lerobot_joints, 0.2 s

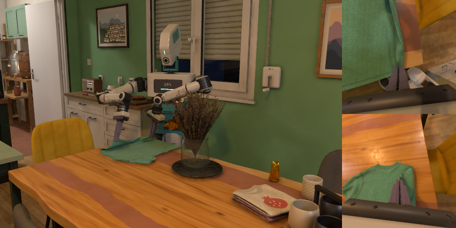R joints 74 37 -73 96 -125 89 -82, 583 -197 834, 40 -9 -91, -64 -74 -20, 3. L joints 101 11 -111 108 -77 55 -122, 316 -62 798, -14 -23 -96, -51 -81 27, 4. Torso joints 278. Base. Camera 2194 561 1342, -95 -25 -20, -25 97 0
{"right_j1.pos": 73.5, "right_j2.pos": 36.7, "right_j3.pos": -73.5, "right_j4.pos": 96.2, "right_j5.pos": -124.9, "right_j6.pos": 89.0, "right_j7.pos": -81.8, "right_grip.pos": 2, "left_j1.pos": 100.8, "left_j2.pos": 10.6, "left_j3.pos": -110.9, "left_j4.pos": 107.9, "left_j5.pos": -76.6, "left_j6.pos": 55.1, "left_j7.pos": -121.8, "left_grip.pos": 3, "t1.pos": 278.0, "forward.pos": 0.0, "left.pos": 0.0, "turn_left.pos": 0.0}

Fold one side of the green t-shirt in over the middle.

{"right_j1.pos": 75.6, "right_j2.pos": 30.6, "right_j3.pos": -76.2, "right_j4.pos": 90.4, "right_j5.pos": -126.1, "right_j6.pos": 92.1, "right_j7.pos": -83.8, "right_grip.pos": 0, "left_j1.pos": 98.7, "left_j2.pos": 14.3, "left_j3.pos": -110.4, "left_j4.pos": 107.9, "left_j5.pos": -75.5, "left_j6.pos": 53.9, "left_j7.pos": -126.1, "left_grip.pos": 5, "t1.pos": 278.0, "forward.pos": 0.0, "left.pos": 0.0, "turn_left.pos": 0.0}
